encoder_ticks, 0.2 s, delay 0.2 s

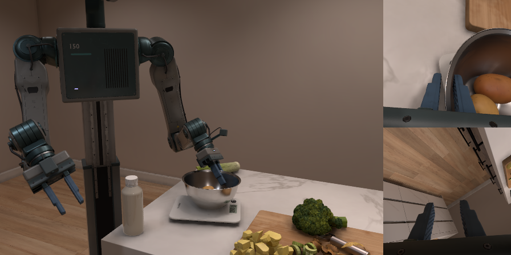R joints 26 -1 97 24 -82 -3, 708 -144 170, 59 43 -68, -27 90 33, 36. L joints -10 15 126 -7 -80 -124, 475 356 73, 58 29 -76, 68 -69 25, 17. Torso joints 917. Camera 1569 -141 552, -92 32 -23, 33 94 0
2343,2036,3146,2325,1111,2016,36,1932,2215,3476,1969,1133,634,17,917

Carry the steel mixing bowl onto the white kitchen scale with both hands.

2343,2036,3146,2326,1112,2016,36,1930,2216,3476,1970,1137,638,48,917
